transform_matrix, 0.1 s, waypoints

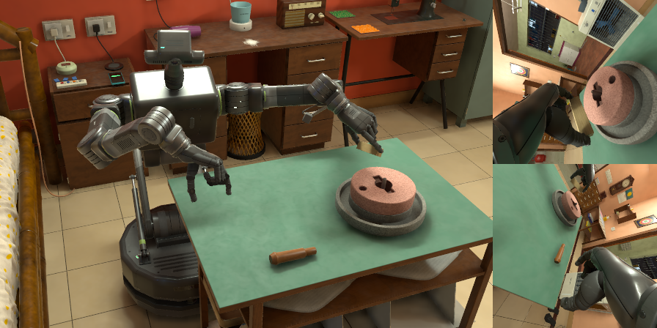R 700 2 208, 40 6 -91, 1 100 7, 50, tips 15 2 124, 15 91 125, 6 43 74, -10 40 66, -21 39 60. L 541 520 181, 8 52 -85, -94 -24 -24, 57, tips 15 2 125, 15 -96 126, 6 -45 62, -10 -43 56, -22 -41 51. Base. Camera 1771 -213 1015, -80 23 -55, 26 96 2
right matrix: -0.915 0.007 0.403 0.700 0.033 0.998 0.059 0.002 -0.402 0.067 -0.913 0.208; gripper: 0.050; thumb: 0.015 0.002 0.124; index: 0.015 0.091 0.125; middle: 0.006 0.043 0.074; ring: -0.010 0.040 0.066; little: -0.021 0.039 0.060
left matrix: 0.333 -0.940 0.081 0.541 -0.816 -0.244 0.524 0.520 -0.472 -0.240 -0.848 0.181; gripper: 0.057; thumb: 0.015 0.002 0.125; index: 0.015 -0.096 0.126; middle: 0.006 -0.045 0.062; ring: -0.010 -0.043 0.056; little: -0.022 -0.041 0.051
base: 0.000 0.000 0.000

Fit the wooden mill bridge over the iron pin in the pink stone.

right matrix: -0.916 0.006 0.402 0.700 0.033 0.998 0.060 0.003 -0.401 0.068 -0.914 0.208; thumb: 0.015 0.003 0.125; index: 0.015 0.090 0.125; ring: -0.010 0.039 0.065
left matrix: 0.192 -0.981 0.009 0.586 -0.694 -0.129 0.708 0.525 -0.694 -0.142 -0.706 0.177; gripper: 0.041; thumb: 0.017 -0.026 0.126; index: 0.016 -0.068 0.126; middle: 0.007 -0.045 0.063; ring: -0.011 -0.043 0.056; little: -0.021 -0.041 0.052
